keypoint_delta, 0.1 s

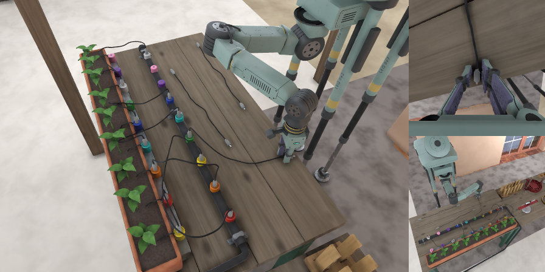R 281 822 583, 4 100 0, -9 0 100, 20. Base. Camera 841, 0 78 63, 100 0 0

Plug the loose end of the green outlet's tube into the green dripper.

R500500500498500520502500480 B500500500
